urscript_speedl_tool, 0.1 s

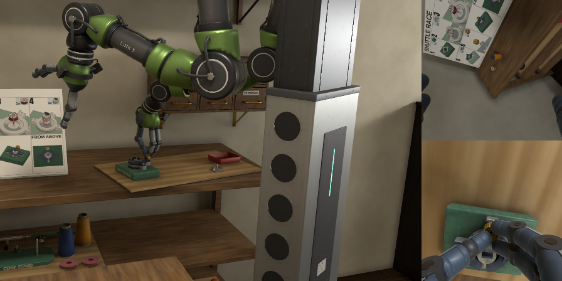R -192 431 1610, 1 100 0, 79 -1 -62, 0, tips 0 -9 144, 12 8 146, -12 7 146. L -388 202 1237, -61 64 46, 51 77 -39, 126, tips 0 75 145, 12 -74 147, -12 -74 147. Base. Camera 512, 1 23 97, 100 -5 0

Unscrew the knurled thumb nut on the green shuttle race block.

speedl(in_tool([0.000, 0.000, 0.000, 0.00, 0.00, 0.00]), a=5) # right
rq_move(255) # right
set_thumb([0.000, 0.000, 0.000]) # right
set_index([0.000, 0.000, 0.000]) # right
set_middle([0.000, 0.000, 0.000]) # right
speedl(in_tool([0.000, 0.000, 0.000, 0.00, 0.00, 0.00]), a=5) # left
rq_move(0) # left
set_thumb([0.000, 0.000, 0.000]) # left
set_index([0.000, 0.000, 0.000]) # left
set_middle([0.000, 0.000, 0.000]) # left
set_base([0.000, 0.000, 0.00])
